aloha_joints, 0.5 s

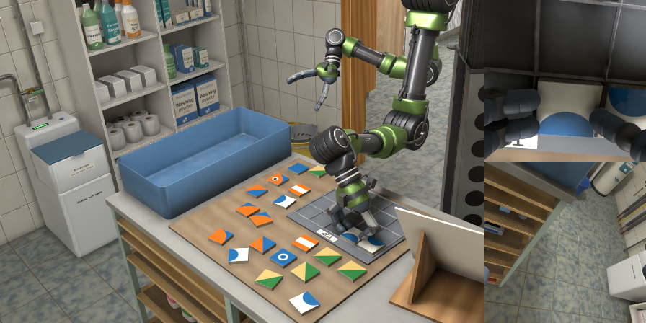R joints 17 -16 128 44 -111 0, 446 -162 90, 73 46 -50, 68 -45 57, 126, tips 0 -75 146, 12 74 147, -12 74 147. L joints 53 8 104 -42 -103 -108, 282 606 21, -1 1 -100, -74 67 2, 36, tips 0 27 129, 12 -26 131, -12 -26 131. Torso joints 678. Base. Camera 306 1659 815, 19 -86 -48, -98 -16 -10
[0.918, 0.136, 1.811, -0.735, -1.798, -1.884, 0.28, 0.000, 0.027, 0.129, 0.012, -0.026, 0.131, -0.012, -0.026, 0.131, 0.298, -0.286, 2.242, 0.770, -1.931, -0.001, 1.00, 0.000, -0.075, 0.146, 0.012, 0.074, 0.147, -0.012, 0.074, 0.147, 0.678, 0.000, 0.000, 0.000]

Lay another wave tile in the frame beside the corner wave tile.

[0.917, 0.141, 1.821, -0.738, -1.808, -1.893, 0.34, 0.000, 0.031, 0.129, 0.012, -0.031, 0.131, -0.012, -0.031, 0.131, 0.298, -0.287, 2.242, 0.769, -1.931, -0.001, 1.00, 0.000, -0.075, 0.146, 0.012, 0.074, 0.147, -0.012, 0.074, 0.147, 0.678, 0.000, 0.000, 0.000]
